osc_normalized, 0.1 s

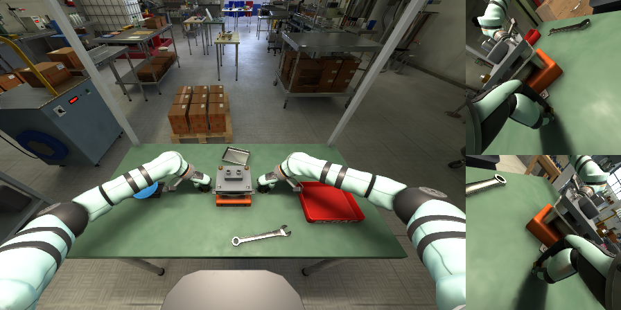R 462 -129 12, 0 0 -100, 9 100 0, 5, tips 14 28 104, 13 52 105, 5 38 53. L 465 119 12, 0 0 -100, -8 100 0, 5, tips 12 -27 104, 13 -51 105, 5 -37 53. Base. Head 0 42. Camera 117 0 599, 69 0 -73, 0 -100 0

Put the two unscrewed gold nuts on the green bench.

[0.000, 0.000, 0.000, 0.000, 0.000, 0.000, 1.00, -0.003, -0.035, 0.013, -0.005, 0.037, 0.015, 0.000, 0.000, 0.000, 0.000, 0.000, 0.000, 0.000, 0.000, 0.000, 1.00, -0.010, 0.041, 0.013, -0.006, -0.039, 0.017, 0.000, 0.000, 0.000, 0.000, 0.000, 0.000, 0.000, 0.000]
